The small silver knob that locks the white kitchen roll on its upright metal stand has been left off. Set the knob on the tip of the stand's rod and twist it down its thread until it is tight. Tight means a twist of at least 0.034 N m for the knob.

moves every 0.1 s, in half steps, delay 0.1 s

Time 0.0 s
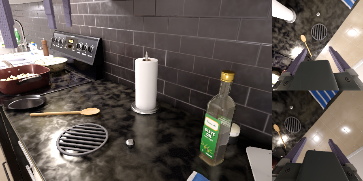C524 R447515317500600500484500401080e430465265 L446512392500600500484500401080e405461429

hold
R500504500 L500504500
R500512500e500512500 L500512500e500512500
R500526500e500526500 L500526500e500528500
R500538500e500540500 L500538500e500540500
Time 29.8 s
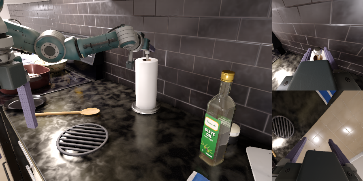C524 R447556317500600500484500401080e430505265 L514540453534533588593500464044e439524388

hold
hold
L501502501500502500500
L501502501500514500500
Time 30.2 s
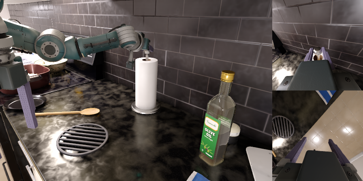C524 R447556317500600500484500401080e430505265 L514540452534533588593500464030e439524387

L501504501500528500490
L501504501499548501500
L503506500499562501500
L501506499500570500500
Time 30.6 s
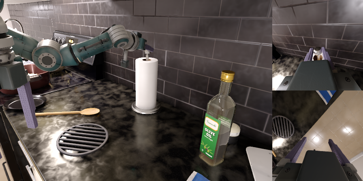C524 R447556317500600500484500401080e430505265 L514540452550534580585500447030e432534391

L501506496500572500500
L501506496501568501500e434500575
L500506494500564503500e453484560
L500506494500560503500e472472548
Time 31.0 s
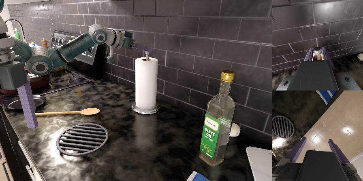C524 R447556317500600500484500401080e430505265 L515540452582533546549500413030e417540406

L500506494500560503500e492462539
L500506497500558503500
L500506497500550500500
L499504499500536500513
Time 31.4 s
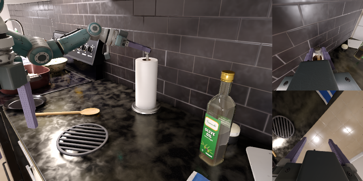C524 R447556317500600500484500401080e430505265 L515540451594534508508500400030e414532415

L497504497500522500500
hold
hold
hold
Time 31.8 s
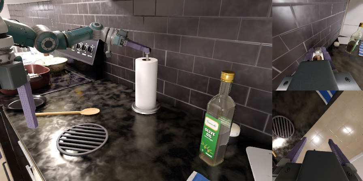C524 R447556317500600500484500401080e430505265 L515540450594533490490500401035e419524417

L501498501
L501500501501496501500
L500502503501486501500
L500502503500472500500
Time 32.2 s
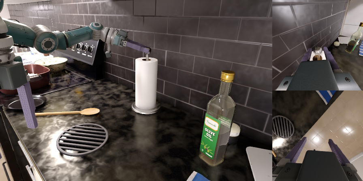C524 R447556317500600500484500401080e430505265 L515540450594533492491500400043e419524417

L500502503500456500500e469562480
L501500501500446500500
L500498503499440499500e497548462
L499496504500440497500e514534458
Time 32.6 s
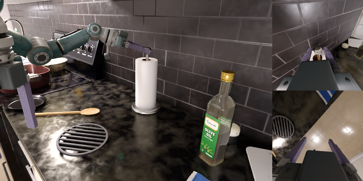C524 R447556317500600500484500401080e430505265 L515541451592535518519501402043e413535413

L497498506500438497500e532522450
L496498507499432499500e551508441
L495498509500426500500e570492429
L495496509501424499500
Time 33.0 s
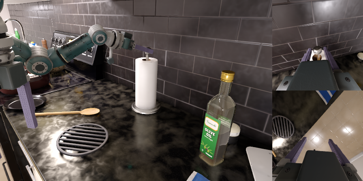C524 R447556317500600500484500401080e430505265 L515541451576534555558500419043e419540403

L495496506501430499500
L496496502503442500500
L496496502501458501479
L496496502501478501500
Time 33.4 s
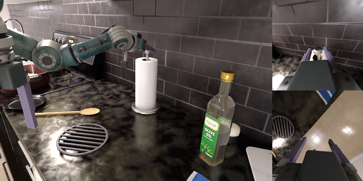C524 R447556317500600500484500401080e430505265 L514541452542534584590500455043e435530389

L497498500500492500500
hold
hold
hold
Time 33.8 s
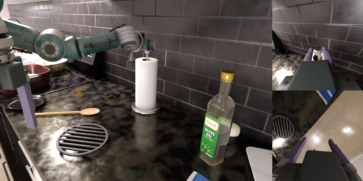C524 R447556317500600500484500401080e430505265 L514540452533533588594500465031e439524387

L500502503500502500500
L501504501500514500500
L501504501500528500500
L501506501499548501500
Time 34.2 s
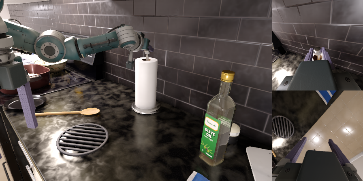C524 R447556317500600500484500401080e430505265 L514540452536533587592500461030e438527388

L503506500499562501500
L501506499500570500500e416548574
L501506496500572500500
L501506496501568501500e434500572
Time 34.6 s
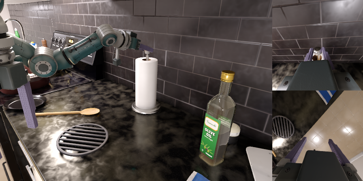C524 R447556317500600500484500401080e430505265 L515540452568533565570499428030e424540398

L500506494500564503500e454486556
L500506494500560503500e474474546
L500508494500560503500e492462539
L498508496500558503500e514450529
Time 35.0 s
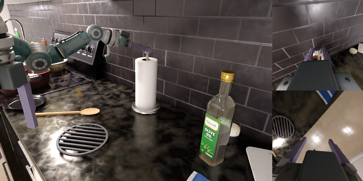C524 R447556317500600500484500401080e430505265 L515540451590533528529500404030e413537411

L498506496501550501500
L498504496501538501513
L498504496500522500500
L499504499
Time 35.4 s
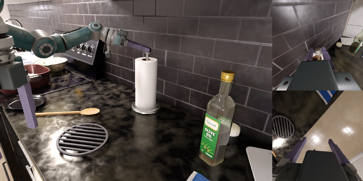C524 R447556317500600500484500401080e430505265 L515540451594533495494500400030e418526416

hold
hold
hold
hold
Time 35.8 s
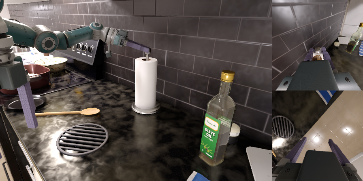C524 R447556317500600500484500401080e430505265 L515540450594533491490500400030e419524416

hold
hold
hold
hold
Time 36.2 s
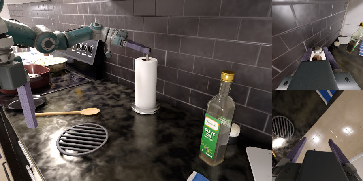C524 R447556317500600500484500401080e430505265 L515541450594533491491500400043e419524416

hold
L500500503501486501500
L500502503501470501500
L500504500500456500500e465564482
L500500503499446499500
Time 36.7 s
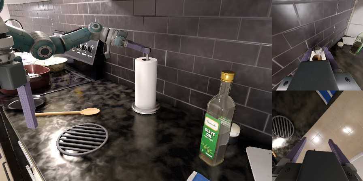C524 R447556317500600500484500401080e430505265 L515541451594534501501501400043e416529416

L500498503499440499500e496546466
L500498503500440497500e514536458
L497496506501438499500e533522452
L496496507500432500500e551508441
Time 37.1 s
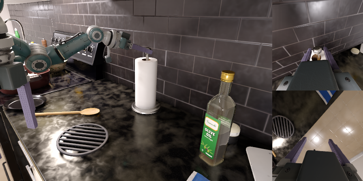C524 R447556317500600500484500401080e430505265 L515541451585534541543500410043e414539409

L495498509500426500500e570492429
L495498509501426499500
L496496504501430499500
L496496502501442499500
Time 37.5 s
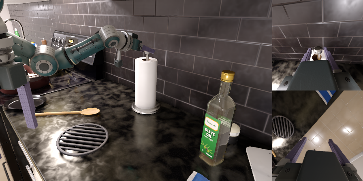C524 R447556317500600500484500401080e430505265 L514541452555534576581500442043e428538395

L494496500503458500479
L494496503501478501500
L497500503500492500500
hold
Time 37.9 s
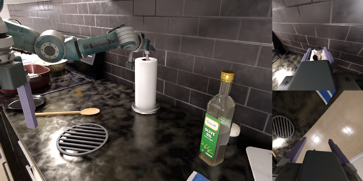C524 R447556317500600500484500401080e430505265 L514540452534533588593500464040e439525388

L500502500
hold
L500502500499502501500
L500504500499514501500
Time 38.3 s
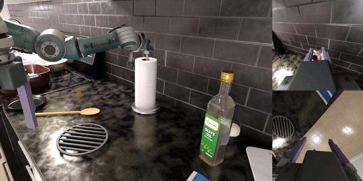C524 R447556317500600500484500401080e430505265 L514540452534533588593500464030e439524387

L500504500499528501500
L503506500500548500500
L503506500500560500500
L501506499501570501500
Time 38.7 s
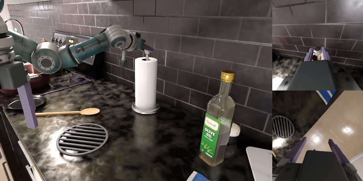C524 R447556317500600500484500401080e430505265 L514540452554533577582499442030e432534391

L501506496501572501500
L501506496501570501500e433498577
L500506494500564503500e450482563
L500506494500560503500e470472551
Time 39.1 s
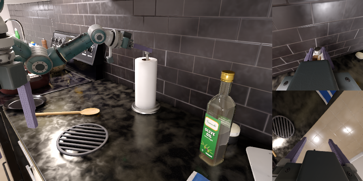C524 R447556317500600500484500401080e430505265 L515540452585533542544500410030e417540406

L498506496500558503500e492464539
L498506496500558503500
L498506496501548501500
L499504499501538501513
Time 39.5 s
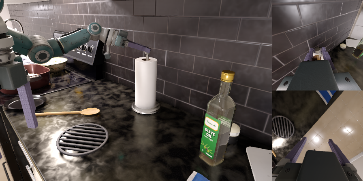C524 R447556317500600500484500401080e430505265 L515540451594533504504500400030e414533415

L499504499501522501500
L499504499501510501500
hold
L500500503500498500500
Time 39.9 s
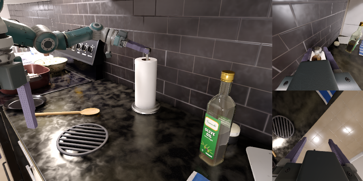C524 R447556317500600500484500401080e430505265 L515541450594533491490500400043e419524417

L500500503500486500500
L500502503499472501500
L501502501499458501500e469562480
L500500503500446500500
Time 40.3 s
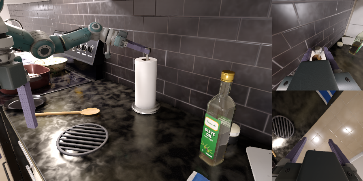C524 R447556317500600500484500401080e430505265 L515541451594534503503500400043e416529416

L499498504501440499500e493550464
L499496504501438499500e511536458
L500496506500438497500e532524450
L499498507500434497500e550510443
